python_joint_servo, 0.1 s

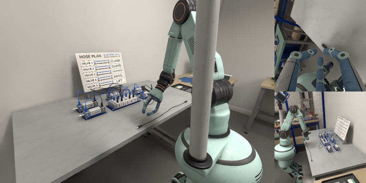R joints 16 18 143 65 51 12, 263 96 937, -1 70 -71, 3 -71 -70, 21, tips 0 -18 147, 16 9 147, -16 10 147. Torso joints 279. Base. Camera -211 589 1321, 70 -62 -36, -66 -75 3
arm.servo_j([0.272, 0.310, 2.499, 1.127, 0.886, 0.216])
arm.gripper.move(0.021)
arm.move_thumb(0.000, -0.018, 0.147)
arm.move_index(0.016, 0.009, 0.147)
arm.move_middle(-0.016, 0.010, 0.147)
torso.move(0.279)
base.move(0.000, 0.000, 0.000)

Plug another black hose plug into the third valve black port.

arm.servo_j([0.285, 0.431, 2.489, 1.206, 0.871, 0.077])
arm.move_thumb(0.000, -0.018, 0.146)
